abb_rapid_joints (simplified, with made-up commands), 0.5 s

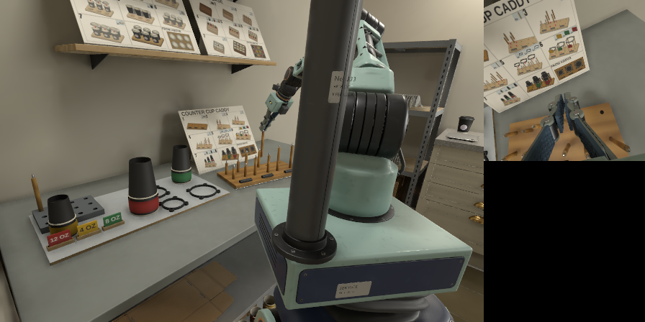R joints 28 55 37 70 -15 32 -28, 790 -20 207, 53 26 -81, 43 -90 0, 4. Torso joints 393. Camera -369 276 445, 93 -16 -33, -16 -99 4
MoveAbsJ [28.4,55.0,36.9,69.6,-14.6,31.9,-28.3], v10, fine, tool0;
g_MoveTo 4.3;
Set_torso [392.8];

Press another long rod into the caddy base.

MoveAbsJ [34.1,62.6,39.1,59.4,-14.0,36.7,-37.5], v200, fine, tool0;
g_MoveTo 0.0;
